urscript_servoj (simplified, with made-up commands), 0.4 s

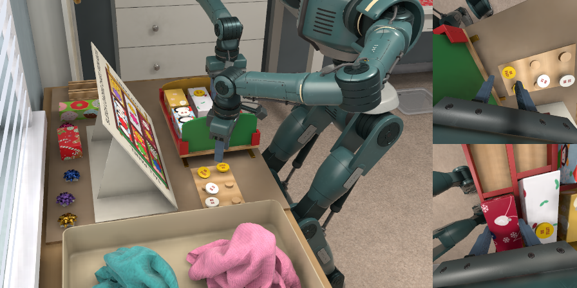R joints 89 29 -104 118 -98 78 6, 347 -72 89, 0 0 -100, 99 -11 0, 55. L joints 86 44 -102 100 -93 71 17, 459 177 72, 1 -9 -100, 64 77 -6, 45. Torso joints 358. Base. Camera 899 1141 817, -33 -76 -56, -92 38 4
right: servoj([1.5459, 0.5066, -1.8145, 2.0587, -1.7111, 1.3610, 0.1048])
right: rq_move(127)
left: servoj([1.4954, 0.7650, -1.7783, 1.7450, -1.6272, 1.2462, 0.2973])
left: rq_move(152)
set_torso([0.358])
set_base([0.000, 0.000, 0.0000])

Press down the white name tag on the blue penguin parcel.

right: servoj([1.5510, 0.5083, -1.8075, 2.0616, -1.7039, 1.3662, 0.1041])
right: rq_move(150)
left: servoj([1.4931, 0.7672, -1.7708, 1.7437, -1.6230, 1.2504, 0.2926])
set_torso([0.356])
set_base([0.000, 0.000, -0.0005])
